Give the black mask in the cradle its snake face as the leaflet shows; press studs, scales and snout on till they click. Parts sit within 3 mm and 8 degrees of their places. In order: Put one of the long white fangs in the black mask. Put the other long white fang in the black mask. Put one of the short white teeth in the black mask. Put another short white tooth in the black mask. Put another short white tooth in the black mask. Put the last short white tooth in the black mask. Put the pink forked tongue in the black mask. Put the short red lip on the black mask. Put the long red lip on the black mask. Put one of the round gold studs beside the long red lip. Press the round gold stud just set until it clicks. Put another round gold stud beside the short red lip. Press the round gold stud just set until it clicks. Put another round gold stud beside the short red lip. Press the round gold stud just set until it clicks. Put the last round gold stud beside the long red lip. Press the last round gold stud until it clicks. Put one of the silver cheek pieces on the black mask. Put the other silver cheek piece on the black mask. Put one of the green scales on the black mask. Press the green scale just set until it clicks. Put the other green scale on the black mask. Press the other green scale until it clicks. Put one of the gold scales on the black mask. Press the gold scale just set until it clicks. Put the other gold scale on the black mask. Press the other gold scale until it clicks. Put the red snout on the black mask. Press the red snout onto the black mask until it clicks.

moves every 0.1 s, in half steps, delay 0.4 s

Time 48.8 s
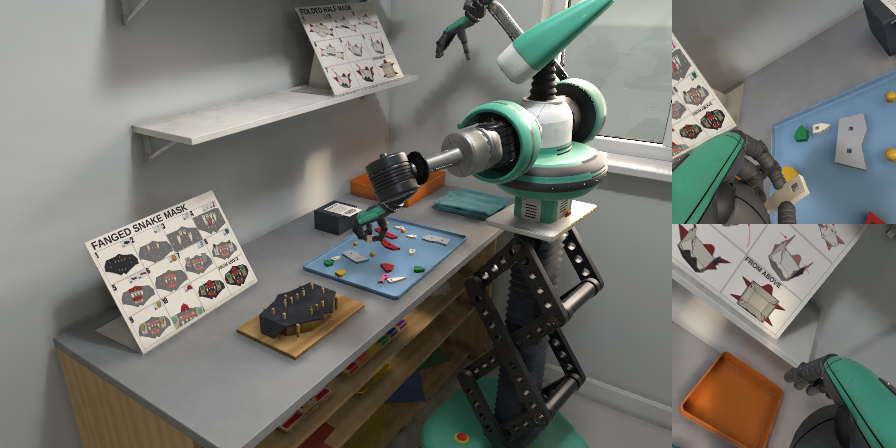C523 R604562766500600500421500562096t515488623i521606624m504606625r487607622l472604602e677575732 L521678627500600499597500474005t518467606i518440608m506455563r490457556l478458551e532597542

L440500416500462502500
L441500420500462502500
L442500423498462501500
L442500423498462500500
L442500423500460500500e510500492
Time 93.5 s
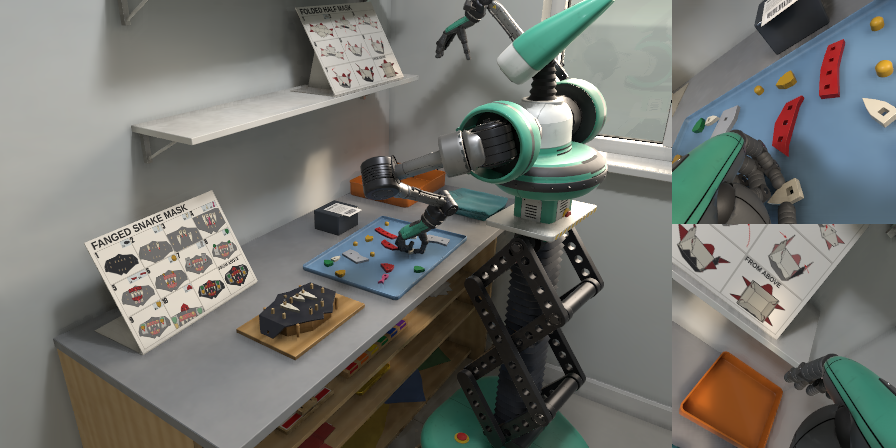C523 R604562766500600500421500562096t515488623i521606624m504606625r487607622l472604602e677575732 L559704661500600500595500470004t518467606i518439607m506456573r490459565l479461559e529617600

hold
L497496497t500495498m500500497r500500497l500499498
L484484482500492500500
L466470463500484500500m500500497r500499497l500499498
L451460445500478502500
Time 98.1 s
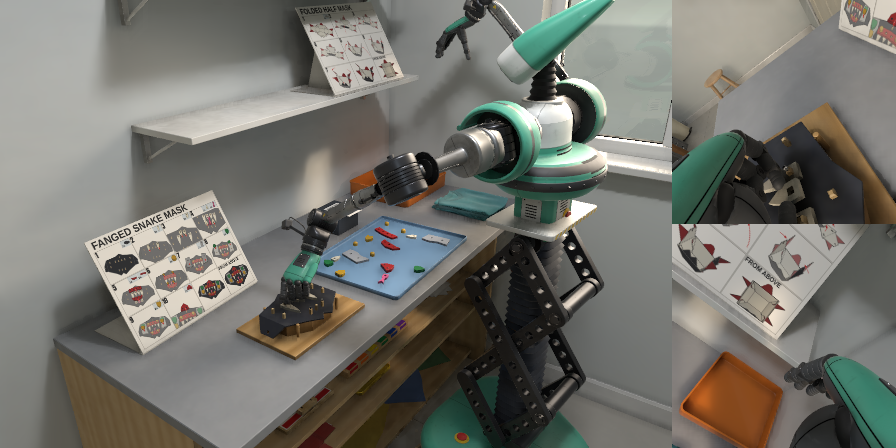C523 R604562766500600500421500562096t515488623i521606624m504606625r487607622l472604602e677575732 L472691568496600498552504585005t518467606i518440608m507455563r490457556l478458551e535597538

Lt500503501i500498500
L500496500t500503501i499497500
L500486500t500503500
L500476500i500499500
L500472500t500500499i500499500m500501504r500502504l501502502
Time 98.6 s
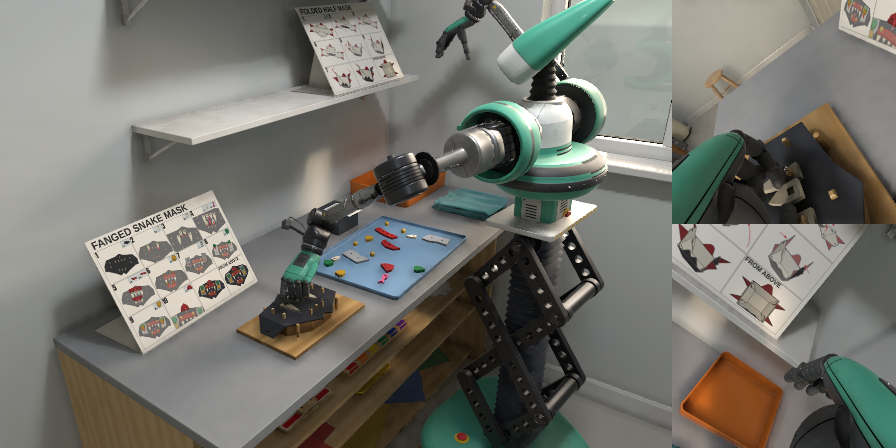C523 R604562766500600500421500562096t515488623i521606624m504606625r487607622l472604602e677575732 L472690568496600498552504585008t518469606i518438608m507455563r490457556l478458551e535596538

L502472500m500502507l500501503
L502482500m500502507r500502507l501502506
Lt499499500m500500506l500501504
Lm500499505r500500503
Lr500500502l500500502
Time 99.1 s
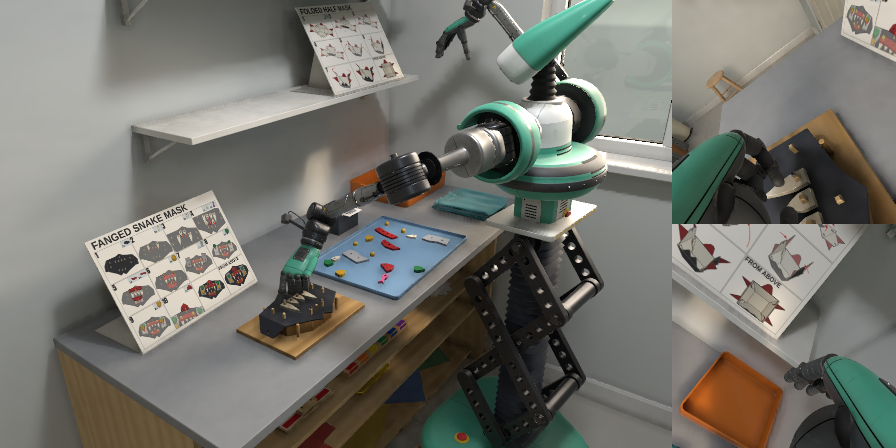C523 R604562766500600500421500562096t515488623i521606624m504606625r487607622l472604602e677575732 L472685568496600498552504585011t518472606i518435608m507456565r490458557l478459552e537595536

L500496500t500502500i500498500r500500502
L506478508500506500500r500500502
L514462520500512500500r500500502l501500501
L528468538500522500500
L539482552500532498500l501500501
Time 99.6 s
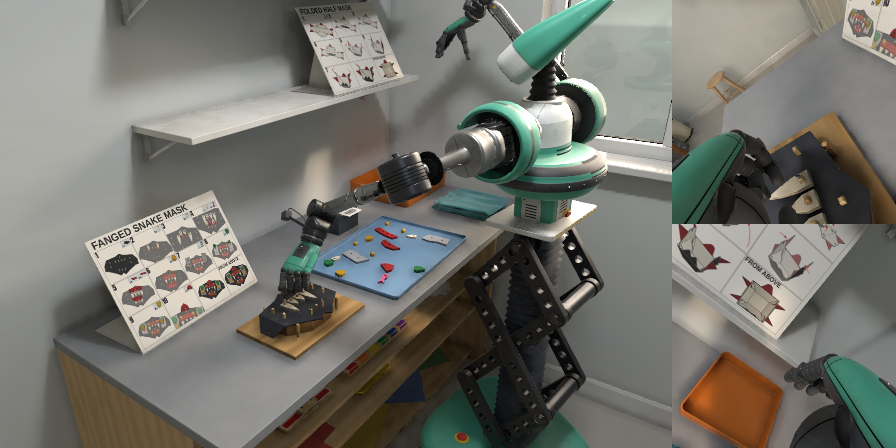C523 R604562766500600500421500562096t515488623i521606624m504606625r487607622l472604602e677575732 L472684568496600497552504585010t517471606i518435608m507456574r490459564l478460558e537595535

L543492560499538498500
L545498560498538500500
L545500562500538500500
L545500562500538498500
L545498562500538498500
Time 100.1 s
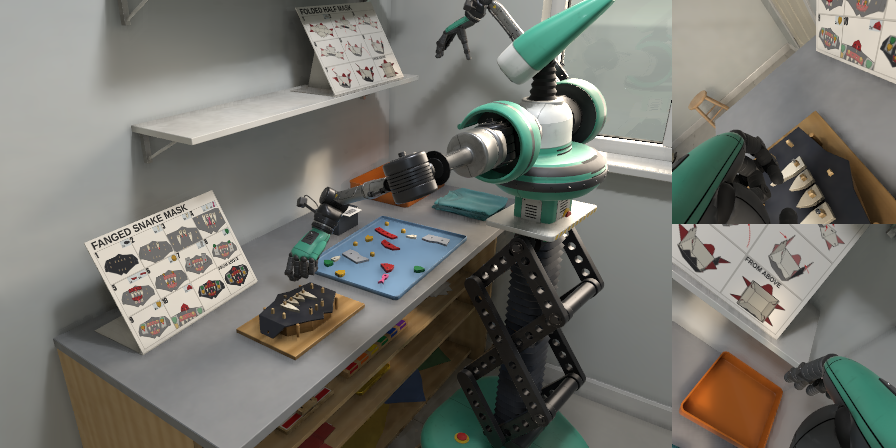C523 R604562766500600500421500562096t515488623i521606624m504606625r487607622l472604602e677575732 L479677577497600498568504573013t517473606i518433608m507456574r490459566l479460559e540594532

L545500562499538498500
L545500562499538498500
L543500562500538500500
L543498562500538500500
L545500560500538498500
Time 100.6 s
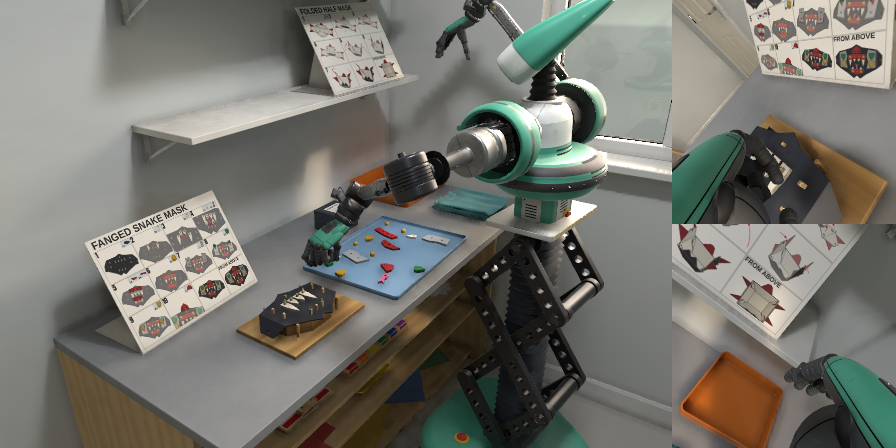C523 R604562766500600500421500562096t515488623i521606624m504606625r487607622l472604602e677575732 L491677593497600498589504545013t517473606i518433608m507456574r490459566l479460559e540594532

L545500562500538498500
L545500562500538498500
L545498562500538500500
L545500560500538500500e482502523
L545500562500538498500
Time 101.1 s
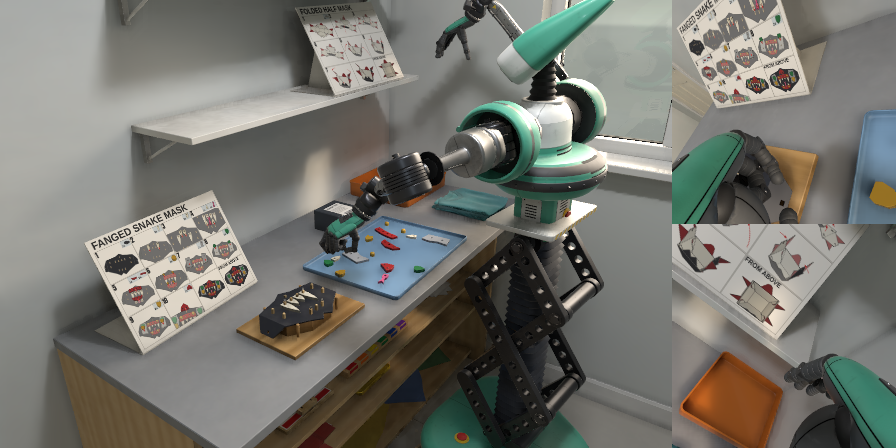C523 R604562766500600500421500562096t515488623i521606624m504606625r487607622l472604602e677575732 L503678610498600498599503511013t517473606i518433608m507456574r490459566l479460559e537595535

L543498562500538498500
L543500560500538498500
L543498562500538500500
L545498562500538500500
L545500562500538498500
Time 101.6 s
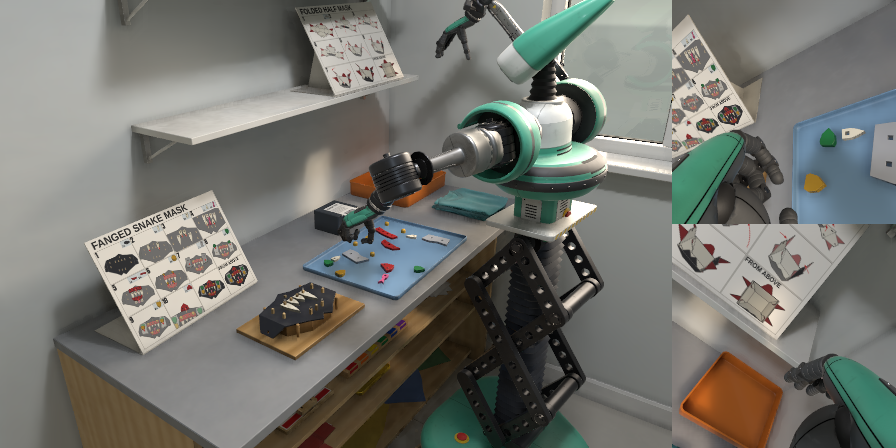C523 R604562766500600500421500562096t515488623i521606624m504606625r487607622l472604602e677575732 L515677627498600499597502476013t517473606i518433608m507456574r490459566l479460559e533597541

L545502560500538498500
L545504560500538498500
L543508562502538500500e483506545
L543512562502538500500e484504552
L543518562500538498500
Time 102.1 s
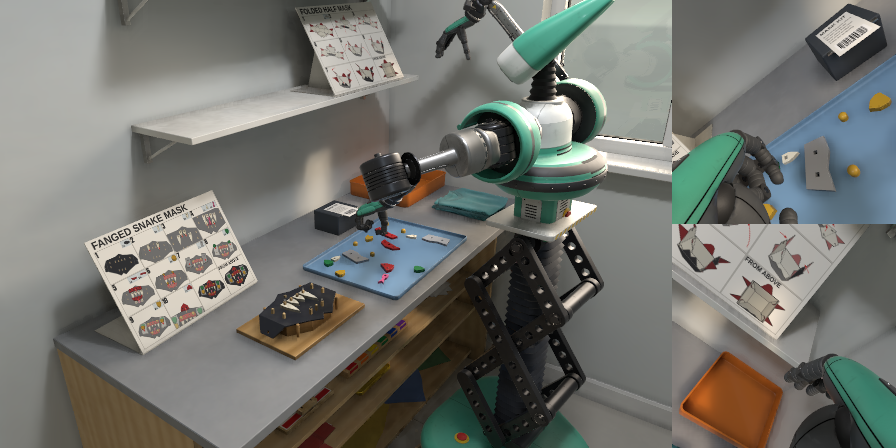C523 R604562766500600500421500562096t515488623i521606624m504606625r487607622l472604602e677575732 L527678644499600499583501444013t517473606i518433608m507456574r490459566l479460559e528600551

L545520562500538498500
L545526562500538500500
L543528560500538500500
L543532560500536498500e495512563
L543534562502536499500e499510566
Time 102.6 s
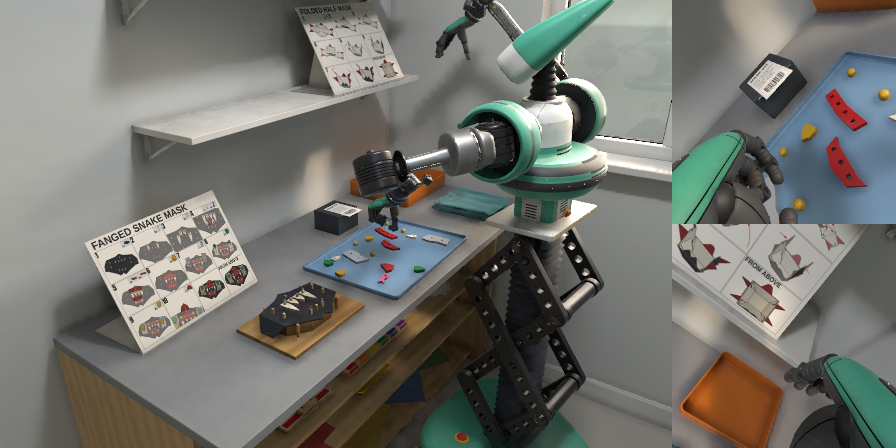C523 R604562766500600500421500562096t515488623i521606624m504606625r487607622l472604602e677574732 L539681660499600499558500419013t517473606i518433608m507456574r490459566l479460559e524602564

L543532562502538499500e502510568
L543532560502538500500
L541532559502536500500
L538530554500534498500
L532524547500528498500
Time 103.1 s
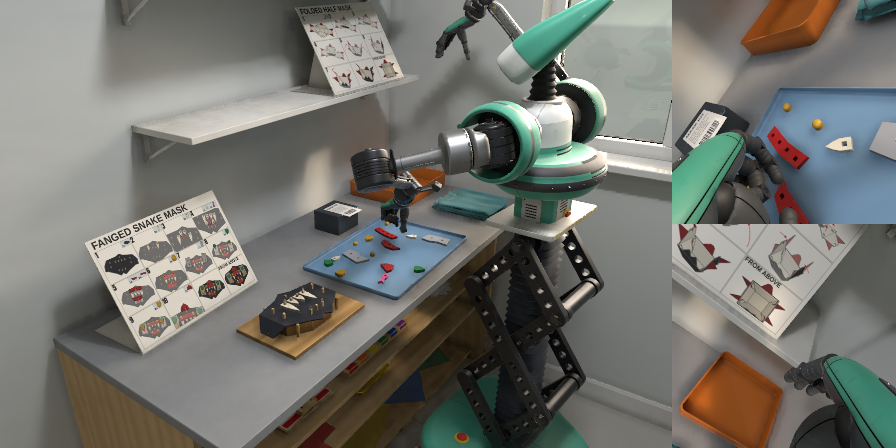C523 R604562766500600500421500562096t515488623i521606624m504606625r487607622l472604602e677575732 L551690677500600499527500404013t517473606i518433608m507456574r490459566l479460559e523606581

L523516534502520500500
L512508517502512500500
L505502505
hold
hold
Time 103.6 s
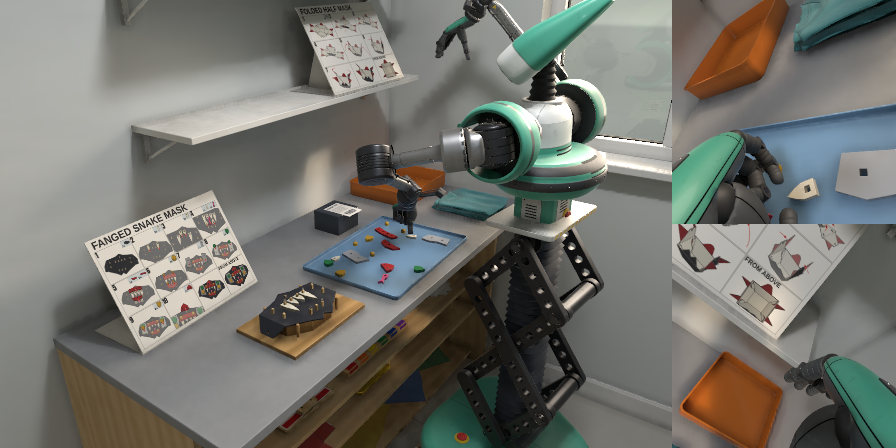C523 R604562766500600500421500562096t515488623i521606624m504606625r487607622l472604602e677575732 L561697691500600500496500400013t517473606i518433608m507456574r490459566l479460559e525608599

hold
hold
L498512500
L498524501e504508507
L500528502
L500526500
